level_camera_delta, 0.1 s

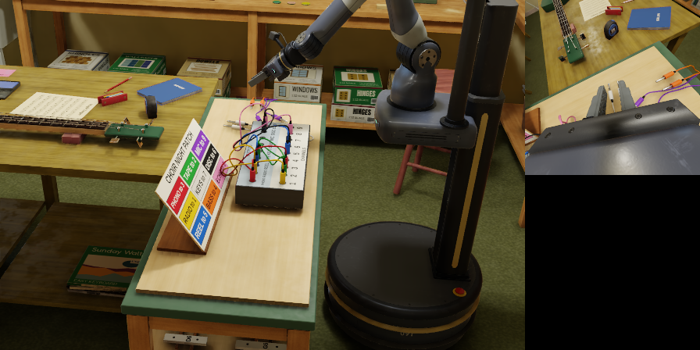R -5 817 2042, -72 64 26, 32 -2 95, 24. Base. Camera 998, 1 49 87, 100 -2 0

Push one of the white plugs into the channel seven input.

R507549501 B500500500
